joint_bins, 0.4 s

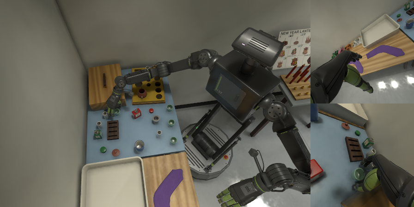R joints 32 43 -9 58 63 -61 -38, 558 -476 49, 1 -1 -100, 95 31 0, 68, tips 15 7 124, 24 89 125, 6 89 125, -10 40 66, -21 39 60. L joints 47 69 -16 117 78 -91 18, 436 337 344, -1 1 -100, -96 29 1, 96, tips 15 12 123, 21 -106 124, 4 -106 125, -13 -107 122, -28 -104 102. Torso joints 460. Base. Camera 773 257 1236, -33 -43 -84, -80 60 0

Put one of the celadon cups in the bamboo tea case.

127 126 128 125 128 131 125 138 128 133 128 128 123 128 128 123 128 128 128 128 128 128 128 128 128 128 128 128 128 128 255 128 128 128 128 128 128 128 128 128 128 128 128 128 128 128 128 128 128 128
